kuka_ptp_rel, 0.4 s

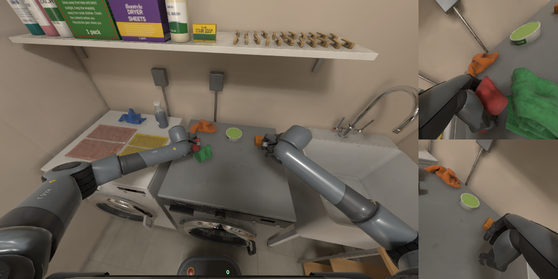R joints 12 55 -25 119 28 -71 49, 559 -273 958, 1 1 -100, 100 -8 0, 28, tips 17 24 124, 26 69 125, 6 69 125, -15 69 121. L joints 51 41 -71 85 32 -50 60, 664 100 866, 0 0 -100, -98 18 0, 49, tips 18 -22 123, 27 -86 125, 6 -89 125, -16 -88 121. Torso joints 721. Base. Head 0 46. Camera 130 0 1477, 70 0 -72, 0 -100 0

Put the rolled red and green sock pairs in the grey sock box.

R: PTP_REL {A1 -0.04, A2 0.02, A3 0.02, A4 0.06, A5 -0.01, A6 0.00, A7 0.02}
R: GRIP(28.3)
L: PTP_REL {A1 -0.02, A2 0.03, A3 0.01, A4 0.07, A5 -0.04, A6 -0.03, A7 0.04}
L: GRIP(37.8)
L: SET_thumb({thumb_x 0.3, thumb_y 0.5, thumb_z 0.2})
L: SET_index({index_x 0.5, index_y 3.4, index_z -0.9})
L: SET_middle({middle_x 0.0, middle_y 5.5, middle_z 0.2})
L: SET_ring({ring_x 0.8, ring_y 8.3, ring_z 0.0})
